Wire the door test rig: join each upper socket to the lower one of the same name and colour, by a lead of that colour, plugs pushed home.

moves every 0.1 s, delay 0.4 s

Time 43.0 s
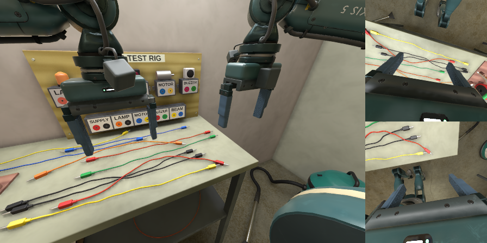C528 R536538319500600500590500544110e603501287 L471541302500600501409500458110e412498252 E474527

hold
hold
hold
hold
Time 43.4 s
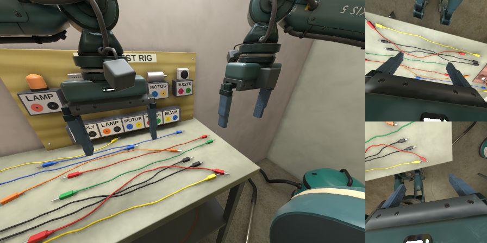C528 R536538319500600500590500544110e603501288 L471541302500600500409500458110e411498255 E474527

hold
hold
E510505
E535518
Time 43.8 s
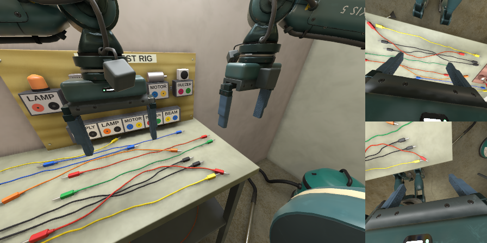C528 R536537319500600500590500544110e603501288 L471541302500600501409500458110e411498256 E474527

E565533
E586543
E587544
E565533
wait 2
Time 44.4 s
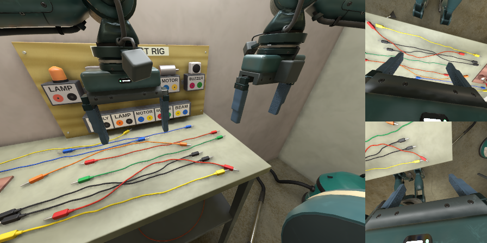C531 R547536314500600500595500533110e609500276 L480540305500600501405500469110e416497266 E481531

hold
hold
hold
hold
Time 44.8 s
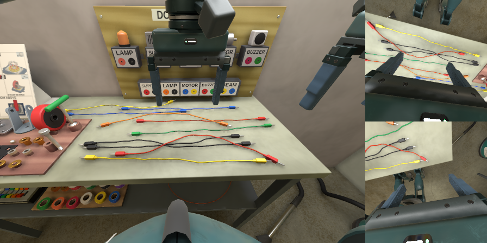C540 R571532297500600500600500503110e619496241 L504536308500600501400500499110e432493291 E499539

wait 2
R501500500500501500500
R503500500501502501500
R506499500501504501500
R508499500501505502500e503503493
R509499500502506502500e504504490
R510499499503507503500e505507489
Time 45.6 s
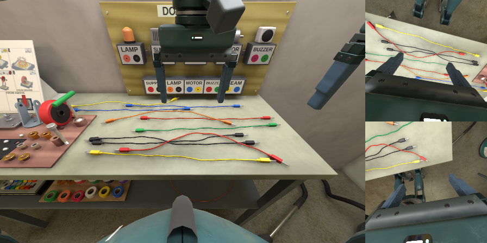C541 R573532296500600500600500500110e619496239 L506536308500600501400500500110e433493292 E500540

R512499499503509504500e506510489
R514500500502510504500e507511489
R515501500502511505500e508513489
R515501500503511506500e508514487
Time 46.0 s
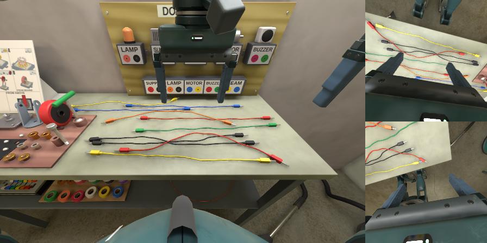C541 R576532296498600502600503493110e621498237 L506536308500600501400500500110e433493292 E500540

R516502500503512506500e509517487
R516503500502512507500e509519489
R515505500502512508500e509521490
R514506501502512509500e509523491
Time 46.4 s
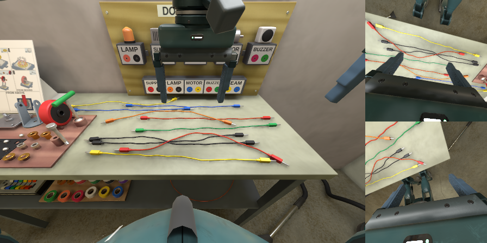C541 R582532295492599507597510479110e624503232 L506536308500600501400500500110e433493292 E500540

R512507503502512509500e509524494
R511508504501512509500e508525497
R508509505500511510500e507524500
R505510507500509510500e507526503
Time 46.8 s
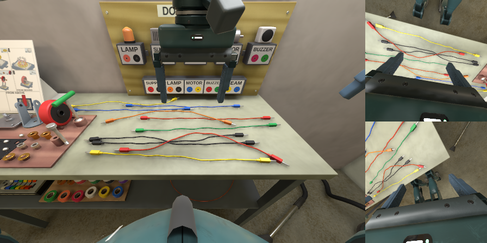C541 R588533295482598513590521462110e628511226 L506536308500600501400500500110e433493292 E500540

R502511509500508509500e506525508
R499511511499508509500e505524512
R496510513498507509500e505524515
R492508514498506508500e504521518
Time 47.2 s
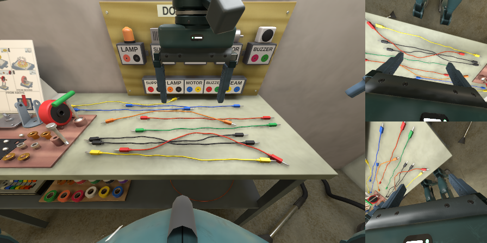C541 R593536297473594519579533449110e632522225 L506536308500600501400500500110e433493292 E500540

R488507516498505507500e502518521
R485506517498504506500e500515524
R483504517497503505500e499512526
R480502517497502503500e498505527 Le500497500
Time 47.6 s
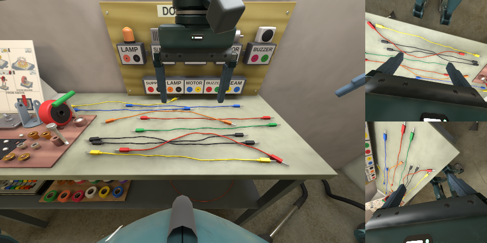C541 R593541302460589522565545438110e634533230 L506536308500600501400500500110e433493292 E500540

R478500517497502501500e496500527 Le500499499
R476499517497502499500e495497530 Le500500498
R476499516497501496500e493493529
R476500513497501494500e492488528 Le500503502
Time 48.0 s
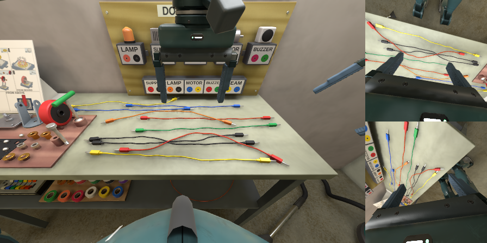C541 R587544309453586522556548433110e635541240 L506536308500600501400500501110e433493292 E500540

R477501512497501492500e491485526
R479503510497502489500e489481525
R481504508497502487500e488477523
R485504506498502485500e487475520
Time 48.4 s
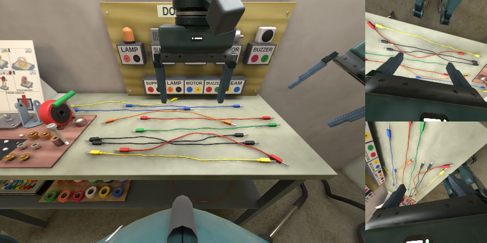C541 R577544316455587518555544429110e632539253 L506536308500600501400500500110e433493292 E500540

R490504506499503483500e486473517
R494503505500505482500e485470513
R497500504501506482500e485470510
R501498503502506483500e485471506
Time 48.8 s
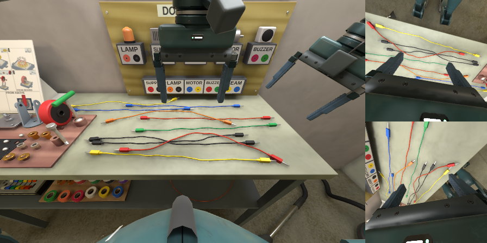C541 R568545320467593515559533426110e628531264 L506536308500600501400500500110e433493292 E500540

R505497503503506483500e486472503
R507496503503507484500e486473501
R508494503503507485500e486474499
R510493502504507486500e487476497
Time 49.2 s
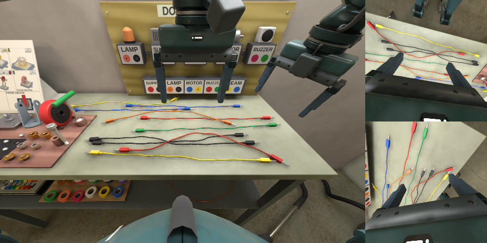C541 R564546323496599516561515422110e621518270 L506536308500600501400500500110e433493292 E500540

R511491501505507487500e488478495
R511491501505507488500e489481495
R511491501504506489500e490483495
R511491500503506491500e491485495
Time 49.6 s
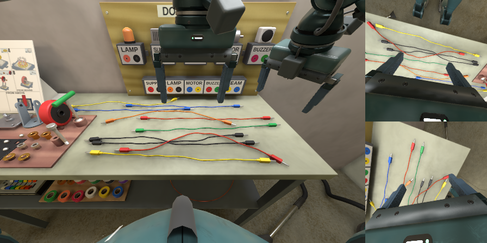C541 R567544324522596519555504416110e615506271 L506536308500600501400500500110e433493292 E500540

R509492499503505492500e492487494
R507494500503504494500e493490495
R506495500503503495500e495493496
R504496500502502497500e497495498
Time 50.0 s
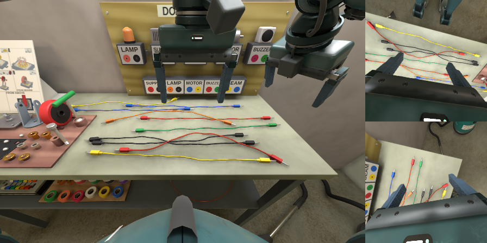C541 R572541324541588522546500411110e610497269 L506536308500600501400500500110e433493292 E500540

R502498500501501498500
R501499500
hold
hold
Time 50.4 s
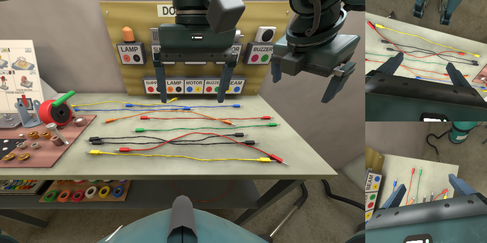C541 R575538324550583523541500409110e607493266 L506536308500600501400500500110e433493292 E500540

R499500500500500500460 L498500500500499500460
R495502503500500500460 L490502502502495500460
R490504507500500500460 L481504504504491500460
R484506511500499500460 L473505505505487500460
R479508515500499500460 L469505506506483501460
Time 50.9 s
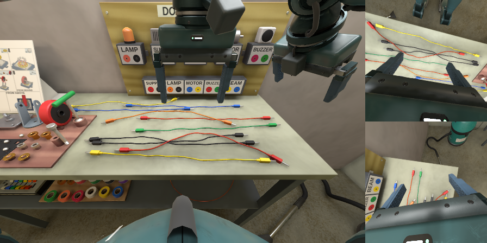C541 R576537324553582523540500408110e607492266 L506536308500600501400500500110e433493292 E500540

R475510517500499500460 L468505506506482502460e475495486
R472511519500499500460 L468505506506483502460e477495485
R472511519500499500464 L468505506507483503460
R472511520500498501500 L468506506506483503500
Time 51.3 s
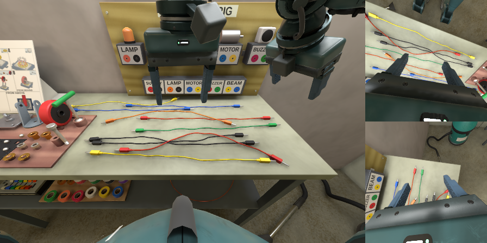C541 R572539327553582523540500408081e603491270 L498537310500600506401501488082e425493290 E500540

R472511520500498501500 L468506506506482503500
R472511519500498500500e472501518 L468506506506482504500
R472511519e471502517 L468505506505483504500
R472511519500499500500e471505517 L469505506505483505500
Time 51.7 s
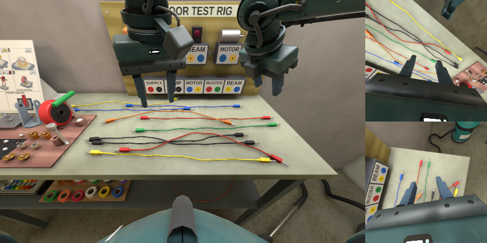C541 R560543335553582523541500409045e593490279 L484539313494599515408500462046e415491285 E500540

R471512520500498500500 L469506506505483505500
R472511519 L468505506505483505500
R472511519501498500500 L468505506504482506500e492499491
R472511520 L469505506504482506500e494498492
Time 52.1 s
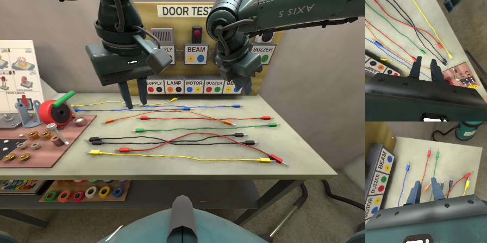C541 R548548343552582524543499410027e580492288 L470542315485597520421500439024e407492280 E500540

R472511520500498501500 L469505506504483506500e493500494
R472511519 L468506505503483506500
R472512519500498500500 L468506506503482507500
R472512519 L469505506502482507500
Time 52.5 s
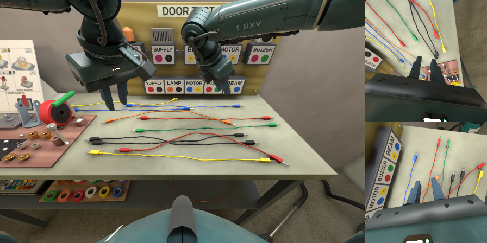C541 R535553352551582525545499411027e568496295 L456544318472594521440500420024e403492276 E500540

R473511519501499500500 L469505506502483506500
R474511518501498500500 L469505506502483506500
R477513515 L469506506501484507500e499502501
R482514513 L471505505500485507500e500501501
